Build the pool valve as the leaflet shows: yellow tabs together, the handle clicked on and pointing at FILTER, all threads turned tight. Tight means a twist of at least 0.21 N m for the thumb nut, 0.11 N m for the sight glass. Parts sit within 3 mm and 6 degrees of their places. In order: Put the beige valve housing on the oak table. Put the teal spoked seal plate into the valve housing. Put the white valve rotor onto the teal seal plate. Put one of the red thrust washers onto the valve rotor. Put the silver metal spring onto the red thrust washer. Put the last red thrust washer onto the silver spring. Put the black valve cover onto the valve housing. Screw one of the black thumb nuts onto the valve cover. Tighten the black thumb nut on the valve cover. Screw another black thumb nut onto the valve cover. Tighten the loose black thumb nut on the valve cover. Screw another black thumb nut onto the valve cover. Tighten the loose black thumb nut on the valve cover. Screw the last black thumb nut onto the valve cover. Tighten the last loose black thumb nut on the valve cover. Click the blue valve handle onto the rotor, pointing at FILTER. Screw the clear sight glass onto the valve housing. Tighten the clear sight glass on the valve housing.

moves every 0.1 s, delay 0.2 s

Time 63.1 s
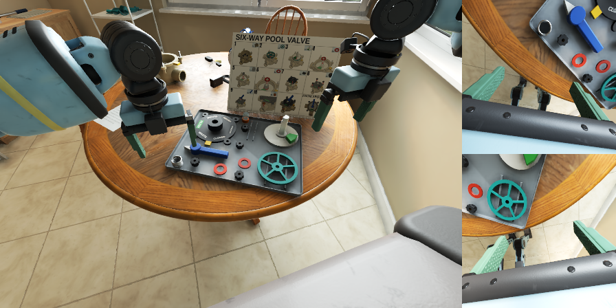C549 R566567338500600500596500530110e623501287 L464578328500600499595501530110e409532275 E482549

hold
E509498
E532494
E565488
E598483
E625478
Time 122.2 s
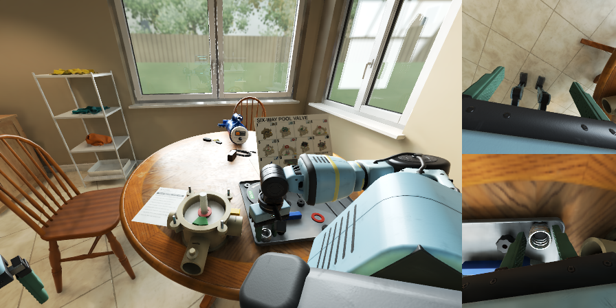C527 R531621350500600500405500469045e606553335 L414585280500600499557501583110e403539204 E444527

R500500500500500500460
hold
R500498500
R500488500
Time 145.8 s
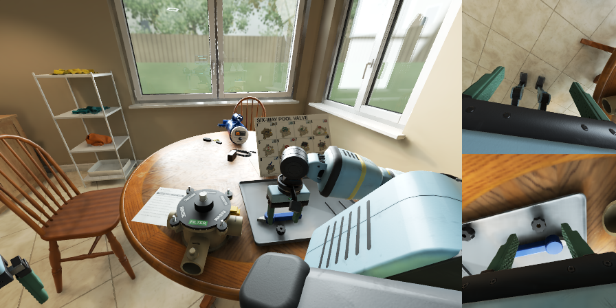C527 R544611355500600501400500490072e615561323 L414585280500600499556501583110e403539204 E444527

hold
R500511500499499499474e500495502
R500522500499498499500
R500525501
R500522501
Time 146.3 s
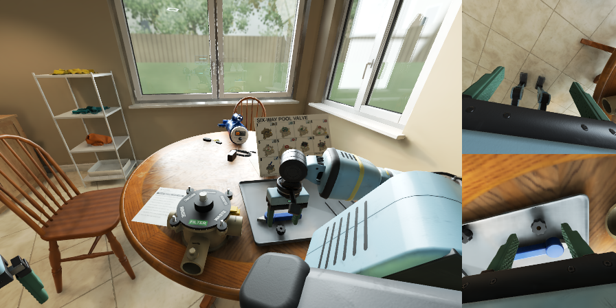C527 R544615355501600500401501489058e615560324 L414585280500600499556501583110e403539204 E444527

R500514500
hold
hold
hold
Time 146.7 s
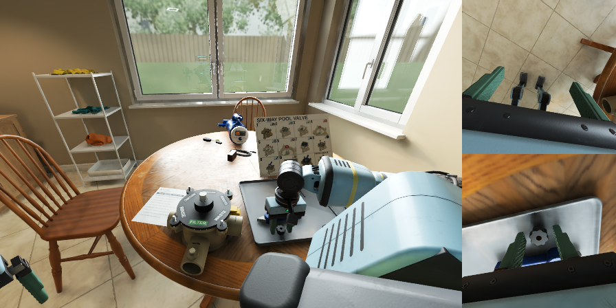C527 R544621355500600500401500488046e614560324 L414585280500600499557501583110e403539204 E444527

R500500500500500500460
R500500500500500500460
R500500500500500500460
R500500500500500500469
hold
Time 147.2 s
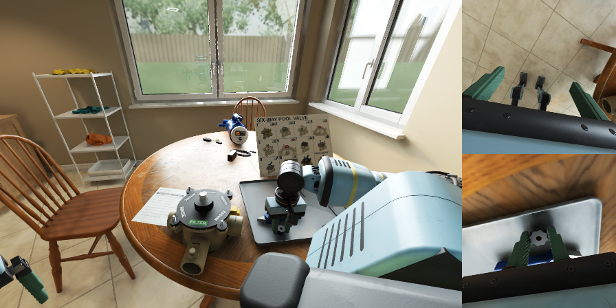C527 R544622355500600500401500488028e614560324 L414585280500600499556501583110e403539204 E444527

hold
R500493500
R499482500
R494472502500499500500
R484464506500497500500
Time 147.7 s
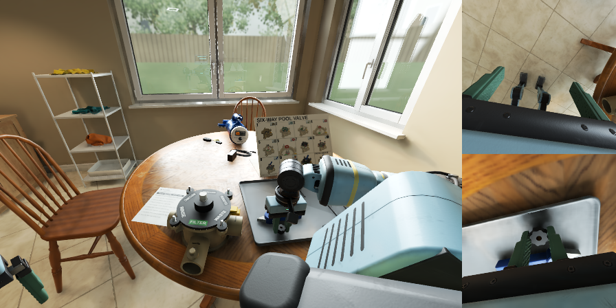C527 R544618355500600500401500488028e615560324 L414585280500600499556501583110e403539204 E444527

R475462510500495500500
R469464513500492499500
R466466514500490499500
R465468514500489500500
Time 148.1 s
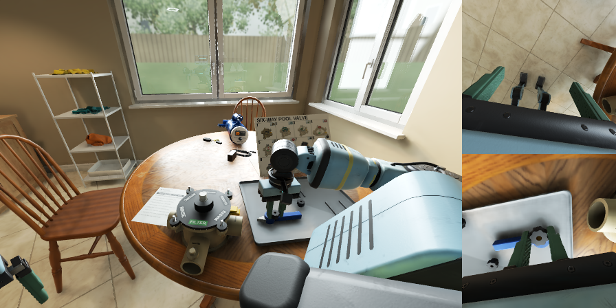C527 R533601360501600500402501479028e607556333 L414585280500600499556501583110e403539204 E444527

R463470515500489501500
R462472515500489500500
R461474516500490500500
R460477516500492500500
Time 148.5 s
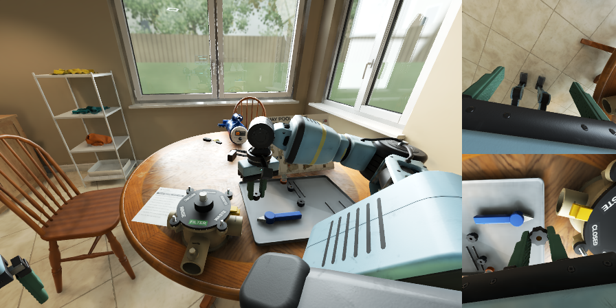C527 R517588366501600500407501463028e592545345 L414585280500600499556501583110e403539204 E444527

R463482515500495500500
R470489512500497501500e470486510
R481495508
R492499504
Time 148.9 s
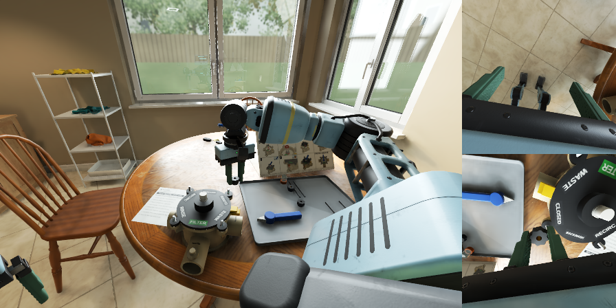C527 R502582372501600499410500457028e577536352 L414585280500600499556501583110e403539204 E444527

hold
R500500500
hold
R500505500
R501515499
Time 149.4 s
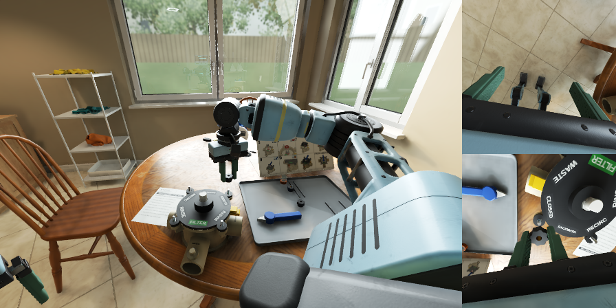C527 R501582373500600500410500457028e575536352 L414585280500600499557501583110e403539204 E444527

R501521499
R500518500501500500500
R500514500
R500511500
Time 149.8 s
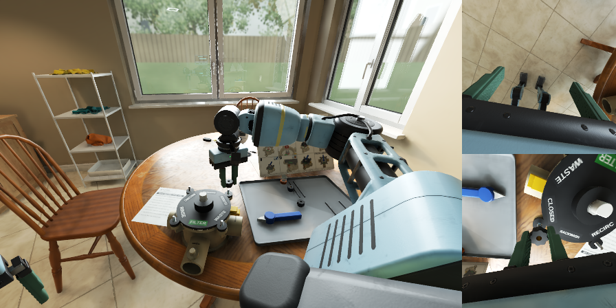C527 R501589373501600500410501457028e575537352 L414585280500600499556501583110e403539204 E444527

R500510500
R501511500
R501508500500512500500
R500504500500532500500
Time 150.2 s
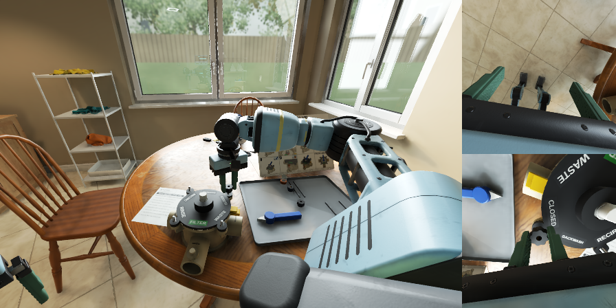C527 R501593373500600500410500457028e576538352 L414585280500600499556501583110e403539204 E444527

R501502500500547500500
R501502500500552500500e498502501
R501502500500552500500
R501502500500553500500
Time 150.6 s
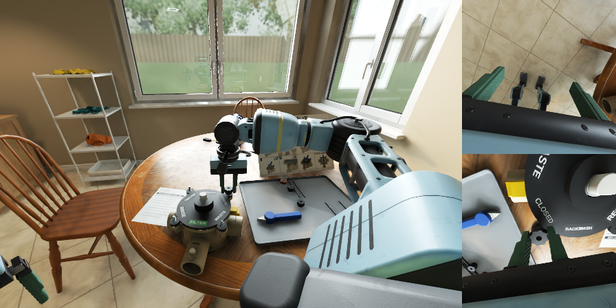C527 R501594373501600500403500524028e576538352 L414585280500600499556501583110e403539204 E444527

R501502500500553500500
R500502500500553500500
R500502500500553500500
R500502500500553501500e502503500
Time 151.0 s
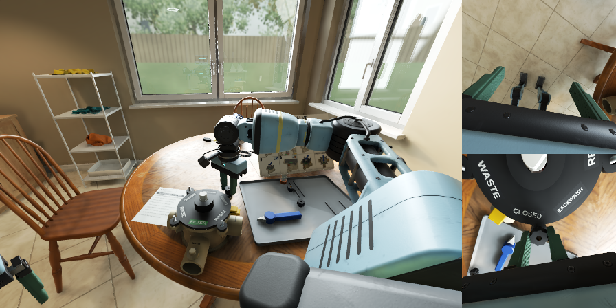C527 R501594373501600500448500585028e575537352 L414585280500600499556501583110e403539205 E444527

R500502500500553501500
R500502501500553500500
R500502501500553500500
R500502501501552500500
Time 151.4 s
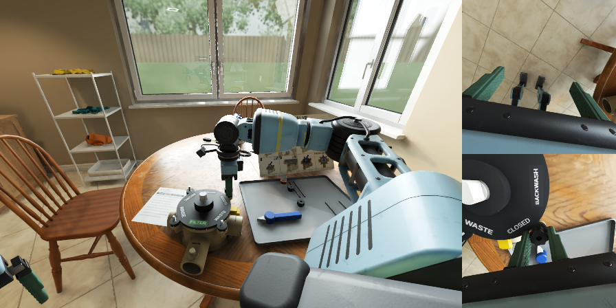C527 R501594373501600500523500597028e575538352 L414585280500600499556501583110e403539205 E444527

R500502501501552500500e502503500
R501501501501553500500
R501501501501553500500
R501501501501553500500
